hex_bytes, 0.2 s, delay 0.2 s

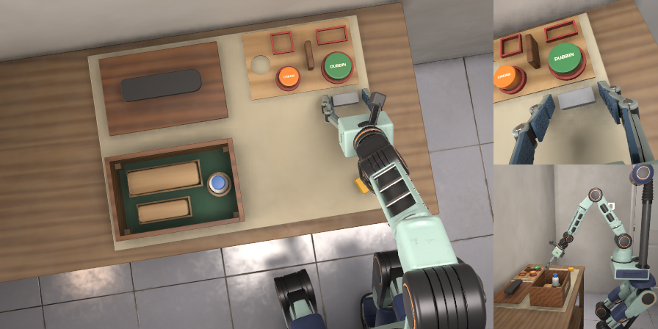R 226 1363 244, -10 81 58, 99 0 16, 74. Base. Camera 1406, 1 100 8, 100 -1 0

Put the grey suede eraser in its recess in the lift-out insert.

7F780080B7F87FF806C16800800800
